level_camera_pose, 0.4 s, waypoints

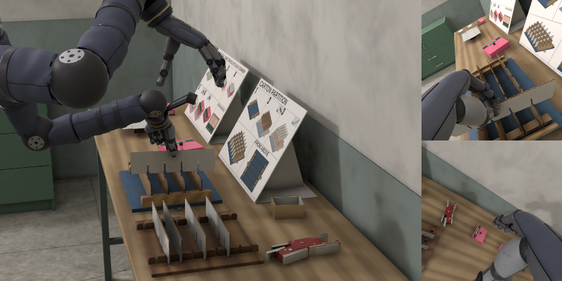R -45 326 1385, 0 100 0, 100 0 7, 96, tips 15 -12 123, 21 106 124, 4 106 125, -13 107 122, -28 104 102. L -113 646 1874, 24 96 12, 20 7 -98, 0, tips 15 -41 124, 24 -54 126, 7 -54 125, -10 -43 56, -22 -42 51. Base. Camera 789, 0 31 95, 100 1 0
R489581596500600500600500507096t500500500i500500500m500500500r500500500l500500500 L472662719524596512520507402000t500500500i500500500m500500500r500500500l500500500 B500500500

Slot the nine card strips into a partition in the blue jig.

L471662720523596514525508404000t502482493i498508497m499508496
